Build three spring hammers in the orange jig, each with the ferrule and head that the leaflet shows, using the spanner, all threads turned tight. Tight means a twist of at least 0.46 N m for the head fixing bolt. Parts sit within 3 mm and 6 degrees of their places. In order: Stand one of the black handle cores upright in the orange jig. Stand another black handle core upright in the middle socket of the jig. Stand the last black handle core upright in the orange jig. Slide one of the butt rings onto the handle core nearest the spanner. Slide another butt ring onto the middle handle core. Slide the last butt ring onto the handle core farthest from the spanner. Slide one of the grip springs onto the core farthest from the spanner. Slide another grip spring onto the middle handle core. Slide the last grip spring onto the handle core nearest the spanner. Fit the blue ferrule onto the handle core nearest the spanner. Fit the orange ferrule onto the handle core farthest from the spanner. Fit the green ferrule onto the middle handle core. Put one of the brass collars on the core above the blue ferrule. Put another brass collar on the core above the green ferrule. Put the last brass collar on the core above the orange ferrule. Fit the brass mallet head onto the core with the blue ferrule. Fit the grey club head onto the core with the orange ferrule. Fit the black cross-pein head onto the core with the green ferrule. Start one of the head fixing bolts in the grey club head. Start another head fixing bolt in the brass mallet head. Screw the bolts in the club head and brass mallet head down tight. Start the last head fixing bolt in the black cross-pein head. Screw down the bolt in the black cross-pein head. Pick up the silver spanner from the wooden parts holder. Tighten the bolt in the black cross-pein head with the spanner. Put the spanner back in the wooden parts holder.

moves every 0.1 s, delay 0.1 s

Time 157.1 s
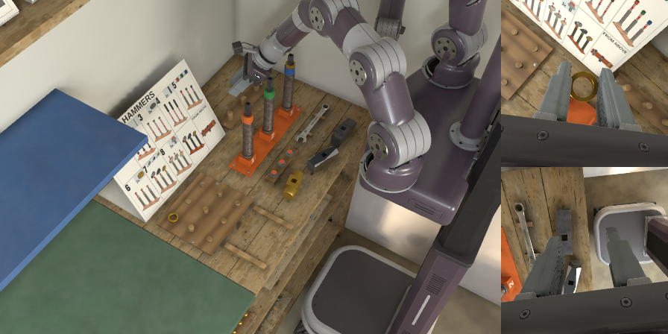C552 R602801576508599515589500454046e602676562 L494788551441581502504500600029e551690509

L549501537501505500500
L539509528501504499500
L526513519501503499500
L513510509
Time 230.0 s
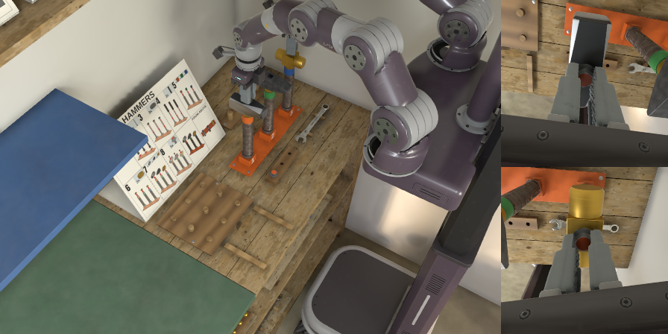C552 R536790595500600500531500595015e572678571 L503792542500600500555500583015e539691501

hold
R501496499500500500510 L501496498500501501510
hold
hold
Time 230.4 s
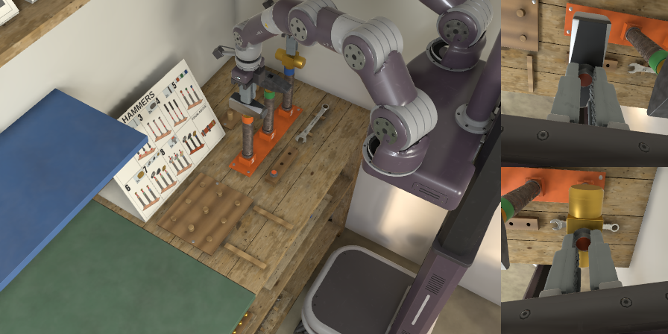C552 R536790595500600500532500595024e572678571 L503792542500600500555500583021e539690501

R501500498
R500500499500496500500 L500500499500496499500
R499500501500475500500 L500500499500475499500
R499500502500453500500 L501500499500453500500
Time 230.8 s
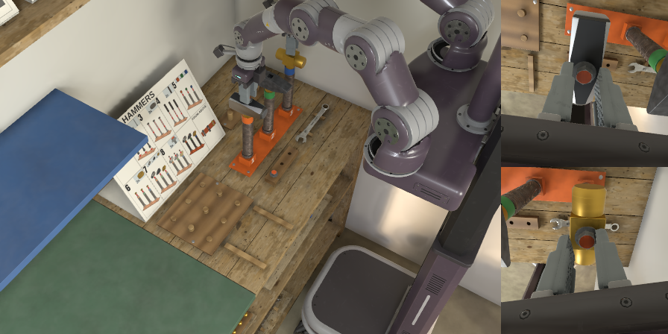C552 R536789595500600500530500596025e572678570 L503791542500600500554500584025e539690501

R500500501500443500500 L501500498500442500500
R501499500500440501500 L501499498501440500500
R501499499499439501500 L501499498500440500500
R501499499500439500500 L501499499500440500500
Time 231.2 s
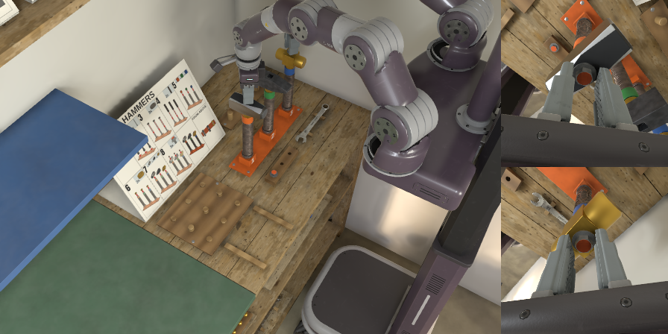C552 R535789596500600500455500589025e572678571 L503791542500600500480500598025e539690500

R500499499500440500500 L501500499500440500500
R500499499500441500500 L501500499500440500500
R501500499500440500500 L501500499500440500500
R501500499500440500500e500502501 L501499499500440500500e500505499
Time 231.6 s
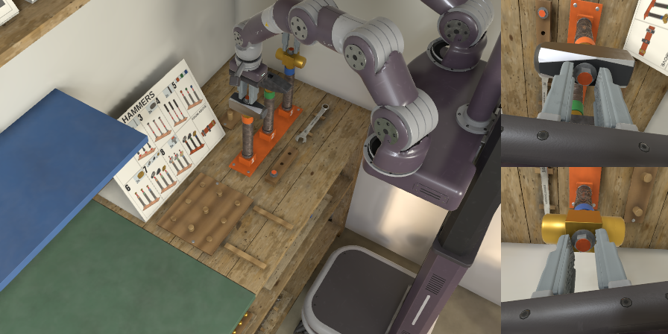C552 R535789596500600500402500521025e572678571 L503791542500600500411500546025e539690501

R501499499500440500500 L501499499500439500500
R501499498500440500500 L501499499501440500500
R501499498500440500500 L501499499501441500500
R501499499500441500500 L500499498500441499500
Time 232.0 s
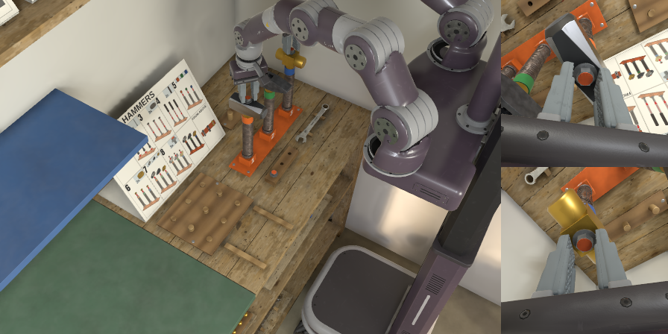C552 R535790596500600500422500438025e572679571 L503791542499600500408499460025e539690501

R500499499500440500500 L500500498500439499500
R500499499500440500500 L501500499501440500500
R501499499500440500500 L501499499501440500500
R501499499500441500500 L501499499500441500500
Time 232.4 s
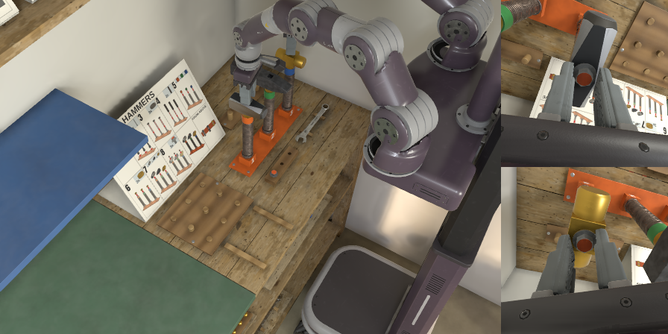C552 R535790596500600500499500400025e572679571 L503791542500600500473500404025e539690501

R501499499500440500500 L501499499500440500500
R501499499500440500500 L501500499500440500500
R501499499500440500500 L500499499501440500500
R501500499500440500500 L501499499501440500500
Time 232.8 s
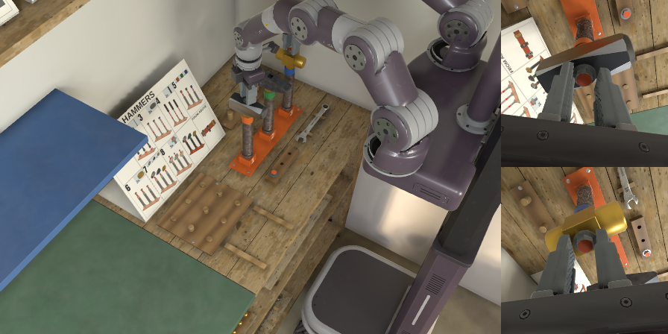C552 R535790596500600500576500435025e572679571 L503791542500600500557500418025e539690501

R501500499500440500500e499502500 L501499499500440500500e500504499
R501499499500440500500 L501499499500441500500
R501499499500440500500 L501499499500441500500
R500499499499445501496 L500499499501444500496
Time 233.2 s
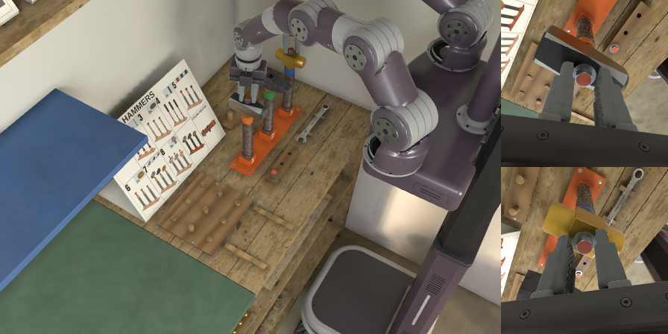C552 R535790596500600500598500519025e572679571 L503791542500600500600500492025e539691501

R500499499499465501500 L501500498500464500500
R501499499500487500496 L501499498500487500496
L501499499
R501499498500500500496 L501499499500500500496
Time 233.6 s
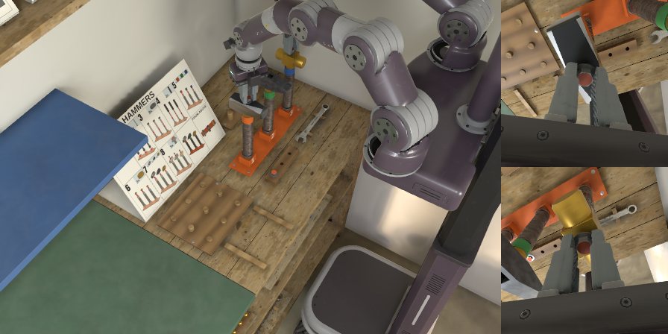C552 R535790596500600500575500566018e572679571 L503791542500600500590500544018e539690501

L501499499
R501499499500505500500 L501499499500505500500
R501499499500525500500 L501499499500525500500
R501499499501547500500 L501499499500547500500
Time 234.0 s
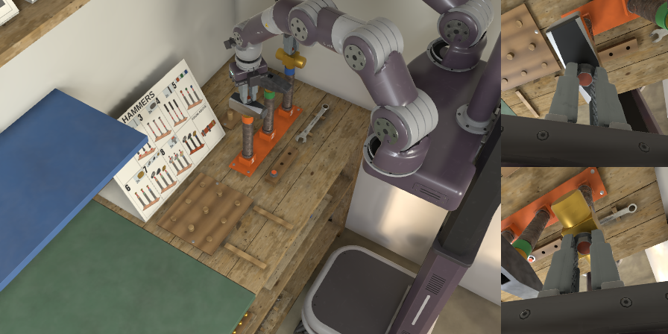C552 R535790596500600500579500561017e572679571 L503791542500600500592500538017e539691501

R501499499501558500500 L501499499500558500500
R501499499500559500500 L501499499500559500500
R501499499500559500500 L501499499500559500500
R500499499500560500500 L501499499500560500500
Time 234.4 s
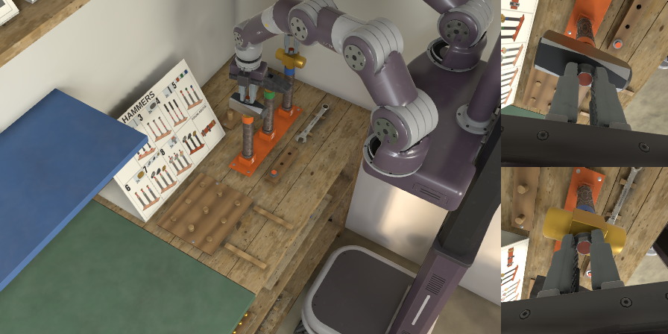C552 R535790596500600500598500483017e572679571 L503792542500600500590500457017e539690501

R500499498500560500500 L500499499500560500500
R500499498500560499500e499502500 L500499499500560500500e500504498
R501499499500560500500 L501499498500560500500
R501499499500561500500 L501499499500561500500
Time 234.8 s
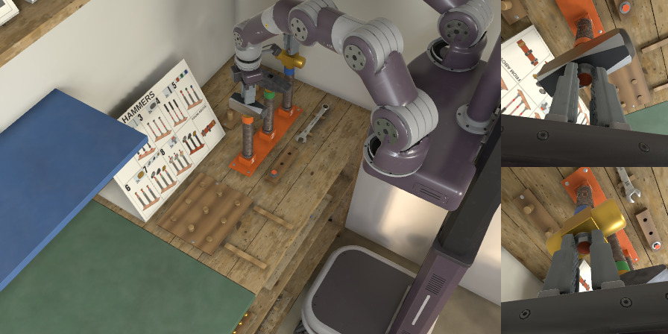C552 R535790596500600500548500412017e572679571 L503792542500600500523500403017e539691501

R501499499500559500500 L501499499500559500500
R500499499500560500500 L501499499500560500500
R500499499500560500500 L501499499500560500500
R501499499500560500500 L501499499500560500500
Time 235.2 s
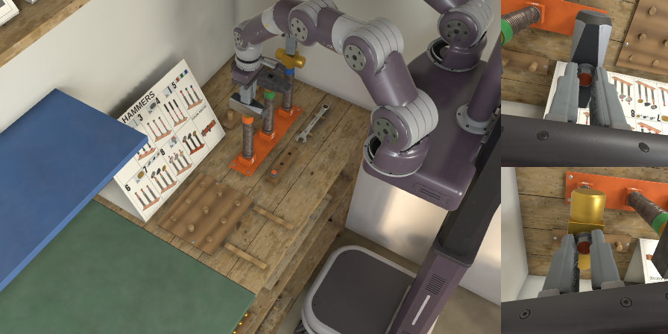C552 R535790596500600500463500407017e572679571 L503792542500600500440500420017e539691501

R501499499500560500500 L501499498500560500500
R501499499500560500500 L501499498500560500500
R501499499500560500500 L501499499500560500500
R501499499500559500500 L501499499500559500500
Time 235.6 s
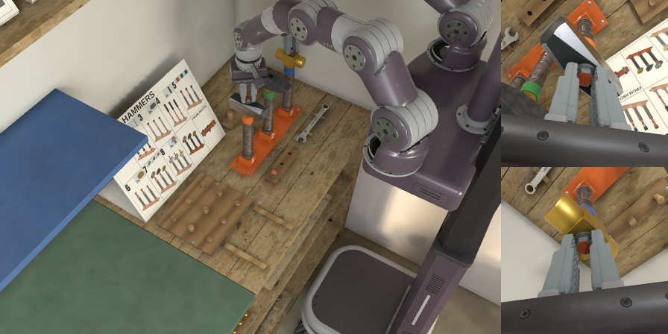C552 R535790596500600500404500470017e572679571 L503792542500600500400500497017e539690501

R501499499500559499500 L501499499500559500500
R501499499500560499500e498503500 L501499499500560500500e501504499
R501499499501560500500 L501499499500560500500
R501499499501560500500 L501499499500560500500
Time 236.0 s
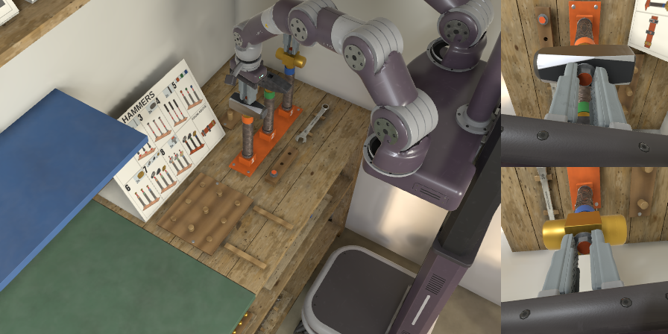C552 R535790596500600500417500555017e572679571 L503792542500600500434500575017e539691501

R501499499500560500500 L501499499500559500500
R500499499500560500500 L501499499500560500500
R501499499501560500500 L501499499500560500500
R501499499501556500500 L501499498501557500500
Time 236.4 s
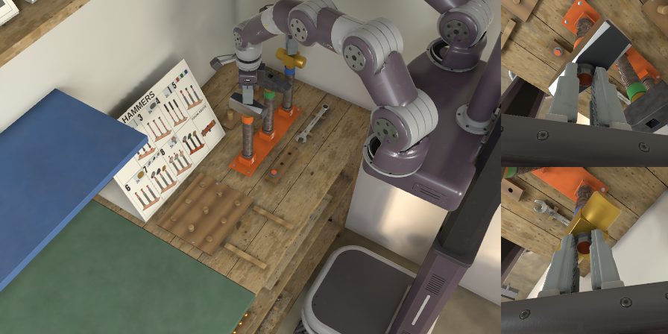C552 R535790596500600500490500599017e572679571 L503792542500600499516500599017e539691501

R501499499500535500500 L501499498501535500500
R501499499500513500500 L501499499500513500500
hold
hold
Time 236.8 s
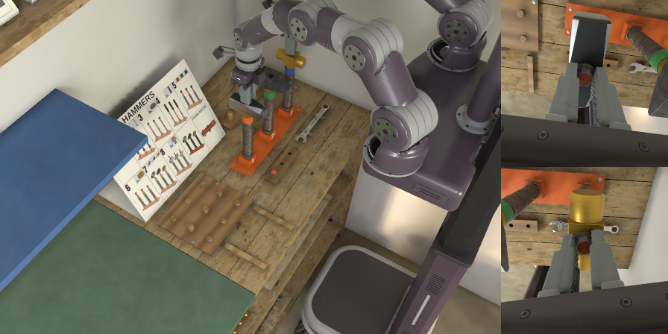C552 R535790596499600500532500595017e573679571 L503792542500600500556500583017e539691501

hold
hold
hold
L501499498
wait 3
R501499499500500500510 L502499499500500500510
R501499499500500500508 L502499499500500500508
hold
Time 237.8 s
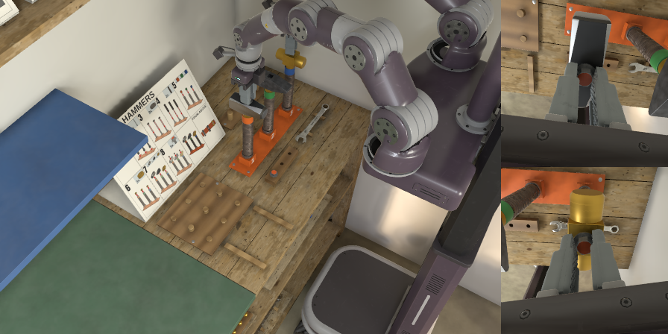C552 R535790596500600500532500595027e573679571 L503792542500600500556500583023e539691501

hold
R500499499500487500500 L500499498500486500500
R500499499500463500500 L500499498500463500500
R501499499500446500500 L500499499500446500500
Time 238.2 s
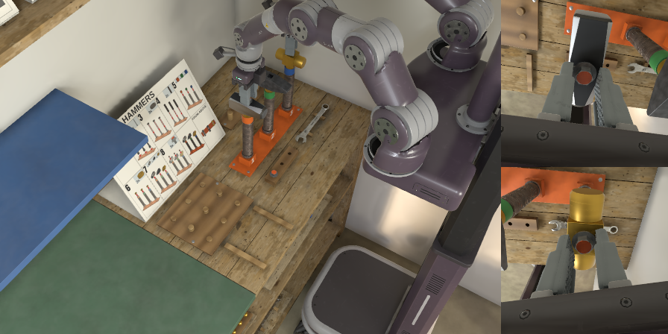C552 R535790596500600500525500597025e572680571 L503792542500600500549500587025e539691501

R501499499500441500500 L501499499500441500500
R501499499500440500500 L501499499500440500500
R501498499500440501500 L501499499500440500500
R500498499500440501500 L501499499500440500500
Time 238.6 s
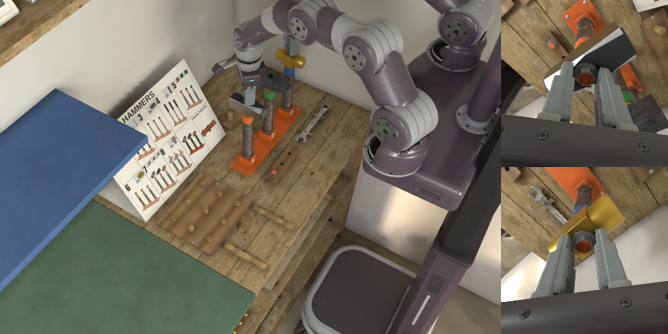C552 R535790596500600500445500584025e572680571 L503792542500600500469500595025e538690501

R501499499500440500500 L501499499500440500500
R501500498500441500500 L501499499500441500500
R501499498500441500500 L500499499500441500500
R501499499500440500500 L500499499500440500500
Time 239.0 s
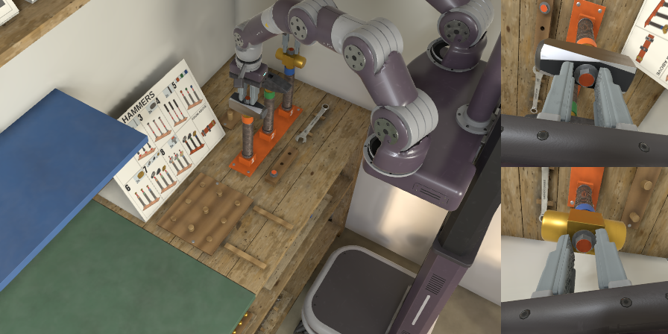C552 R535790596500600500401499510025e573680571 L503792542500600500407500536025e538690501

R501499499500440500500 L501499499500440500500
R501499499500440500500 L501499499500440500500
R500499499500440500500e499502501 L501499499501440500500e501504498
R500499499500440500500 L501499498501440500500
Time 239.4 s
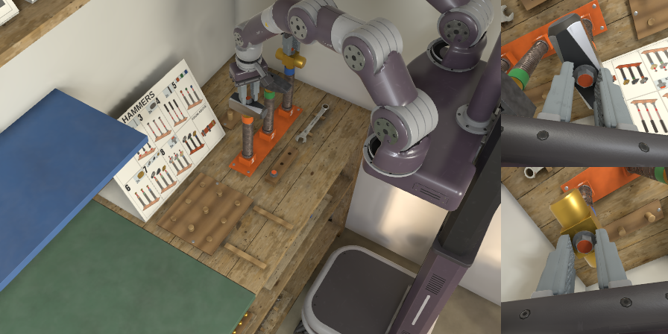C552 R535790596500600500429500429025e573680570 L503792542500600500413500451025e538690501

R501499499500441500500 L501499498500441500500
R501499499500440500500 L500499499500440500500
R501499499500440500500 L501500499500440500500
R501499499500440500500 L501499499501440500500
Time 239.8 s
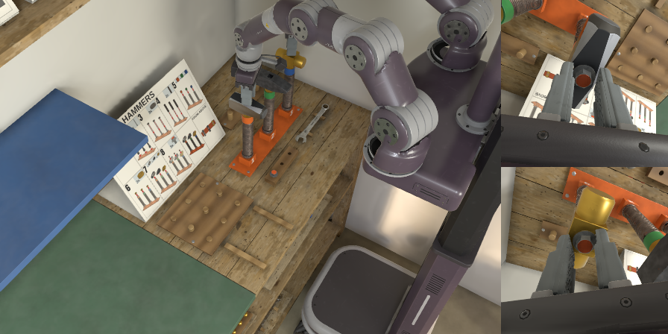C552 R535790596500600500510500400025e573680571 L503792542500600500483500401025e539690501

R501499499500440500500 L501499499501440500500
R500498499500441500500 L500499499500441500500
R500498499500440501500 L501499498500440499500
R500499499500440501500 L501499499501440500500
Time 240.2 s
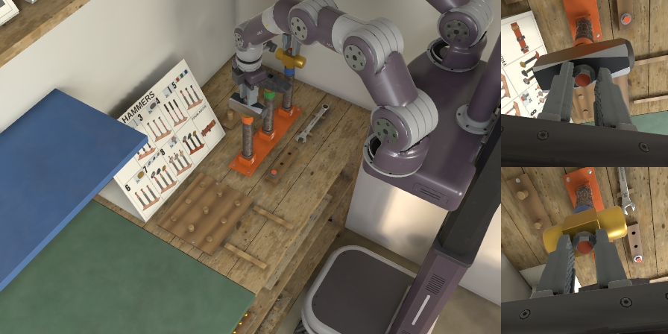C552 R535790596500600500583500444025e573680571 L503792542500600500565500424025e539690501

R501499499500441500500 L501499499501441500500
R501499499500440500500 L501499499500440500500
R501499499500440501500 L500499499500440500500
R501499499500453501496 L501499499500453500496
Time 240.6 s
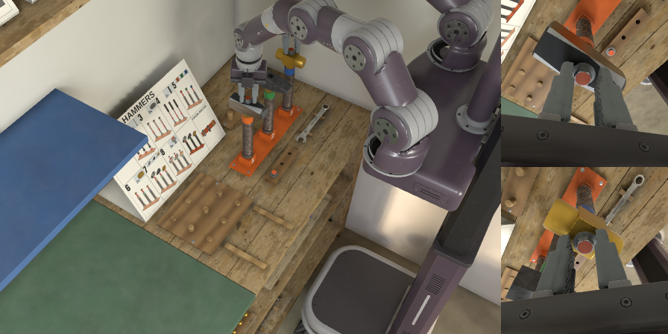C552 R535790596500600500596500529025e573680570 L503792542500600500600500503025e538690501

R501499499500477500500 L501499499500477500500
R501499499500494500496 L501499499500494500496
hold
R501499499500500500496 L500499499500500500496
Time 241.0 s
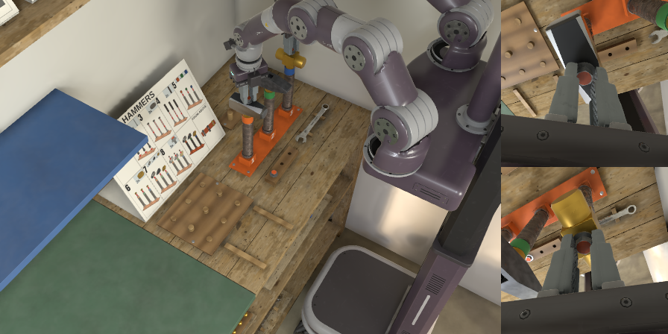C552 R535790596500600500575500566018e573680570 L503792542500600500590500544017e538690501

hold
R501499499500500500496 L501499499500500500496
hold
R501499499500514500500 L501499499500514501500
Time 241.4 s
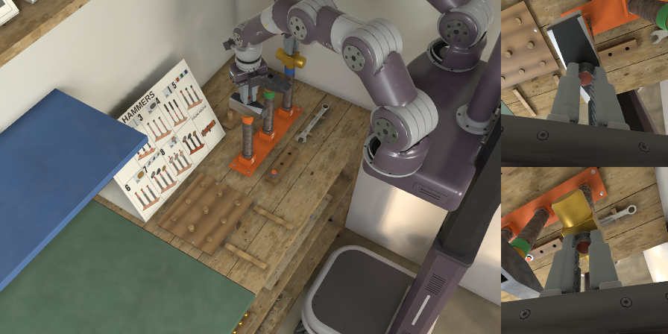C552 R535790596500600500575500567015e573680571 L503792542500600500589500545015e538690501

R501499499501537500500 L501499499500537501500
R501499499501553500500e498501499 L501499499500553500500e501504498
R501499499500559500500 L501499499500559500500
R500499499500560500500 L501499499500560500500
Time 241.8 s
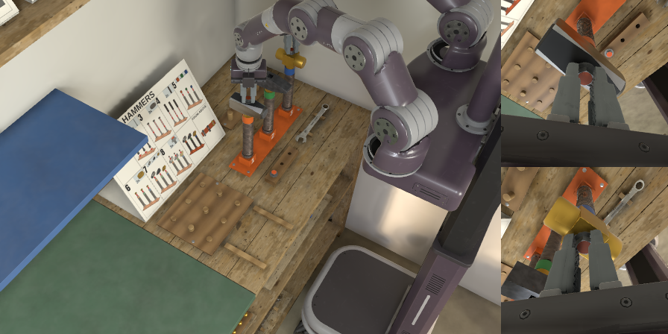C552 R535790596500600500599500515015e573680570 L503792542500600500599500489015e539690501

R500499499500560500500 L501499499500560500500
R501499499500560500500 L501499499500560500500
R501499499500560500500 L501499499500560500500
R501499499500560500500 L501499499500560500500
